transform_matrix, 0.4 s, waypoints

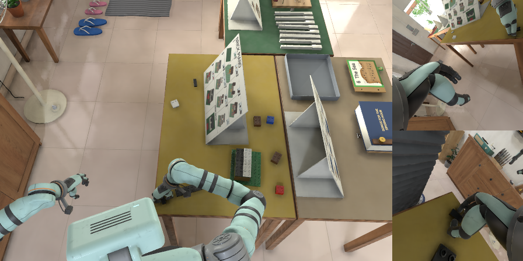R 389 -82 778, -8 -7 -99, -8 99 -6, 12, tips 14 22 90, 14 56 91, 5 37 61. L 447 202 917, 0 0 -100, -82 57 0, 39, tips 12 -13 104, 18 -65 105, 3 -65 105. Base. Camera -40 -119 2014, 50 -11 -86, -22 -98 0
right matrix: -0.993 -0.084 -0.085 0.389 -0.079 0.995 -0.068 -0.082 0.090 -0.061 -0.994 0.778; gripper: 0.012; thumb: 0.014 0.022 0.090; index: 0.014 0.056 0.091; middle: 0.005 0.037 0.061
left matrix: -0.575 -0.818 0.000 0.447 -0.818 0.575 -0.004 0.202 0.004 -0.002 -1.000 0.917; gripper: 0.039; thumb: 0.012 -0.013 0.104; index: 0.018 -0.065 0.105; middle: 0.003 -0.065 0.105
base: 0.000 0.000 0.000

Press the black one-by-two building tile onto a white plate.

right matrix: -0.993 -0.083 -0.084 0.389 -0.078 0.995 -0.068 -0.082 0.089 -0.061 -0.994 0.777; gripper: 0.007; thumb: 0.015 0.027 0.091; index: 0.014 0.052 0.092; middle: 0.005 0.037 0.063
left matrix: -0.575 -0.818 0.000 0.447 -0.818 0.575 -0.004 0.202 0.003 -0.002 -1.000 0.917; thumb: 0.013 -0.013 0.104; middle: 0.003 -0.066 0.105
